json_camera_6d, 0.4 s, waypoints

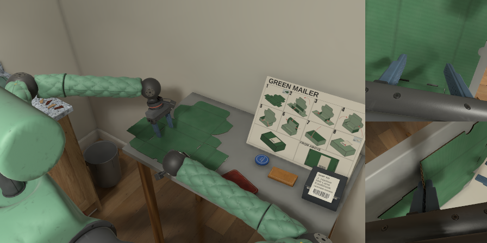R -4 169 1343, 10 13 99, -73 -67 16, 2. L -79 37 1480, 26 84 48, -62 53 -58, 70. Base. Camera 1007, -7 -78 -63
{"right": {"position": [-0.004, 0.169, 1.343], "rotation": [-0.680, 0.733, -0.021, -0.725, -0.669, 0.162], "gripper": 0.002}, "left": {"position": [-0.079, 0.037, 1.480], "rotation": [0.740, 0.148, -0.656, -0.619, 0.529, -0.580], "gripper": 0.070}, "base": [0.000, 0.000, 0.000]}

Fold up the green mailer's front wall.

{"right": {"position": [-0.005, 0.170, 1.344], "rotation": [-0.679, 0.734, -0.024, -0.727, -0.666, 0.166], "gripper": 0.000}, "left": {"position": [-0.079, 0.037, 1.480], "rotation": [0.741, 0.143, -0.656, -0.617, 0.529, -0.582], "gripper": 0.070}, "base": [0.000, 0.000, 0.000]}
